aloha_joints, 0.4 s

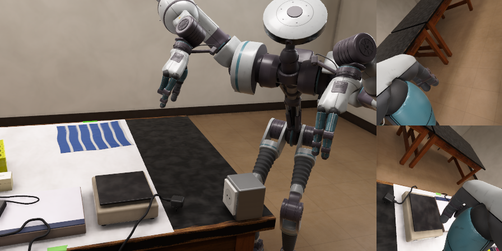R joints 19 132 28 125 85 -52 56, 672 -274 294, 8 -19 -98, 99 13 6, 49, tips 22 9 153, 22 103 155, 9 54 93. L joints 119 53 -53 109 66 -97 47, 763 255 302, 0 0 -100, -100 0 0, 119, tips 22 14 152, 30 -130 154, 6 -130 154. Torso joints 287. Camera 1767 359 693, -83 -42 -36, -47 88 4
[2.073, 0.917, -0.932, 1.906, 1.150, -1.697, 0.815, 1.00, 0.022, 0.014, 0.152, 0.030, -0.130, 0.154, 0.006, -0.130, 0.154, 0.330, 2.309, 0.490, 2.183, 1.485, -0.907, 0.969, 0.41, 0.022, 0.009, 0.153, 0.022, 0.103, 0.155, 0.009, 0.054, 0.093, 0.287]

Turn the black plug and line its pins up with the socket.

[2.072, 0.918, -0.931, 1.905, 1.151, -1.696, 0.815, 1.00, 0.022, 0.014, 0.152, 0.030, -0.130, 0.154, 0.006, -0.130, 0.154, 0.002, 2.389, 0.732, 2.156, 1.196, -0.999, 1.121, 0.24, 0.022, 0.025, 0.152, 0.023, 0.086, 0.154, 0.009, 0.054, 0.091, 0.287]
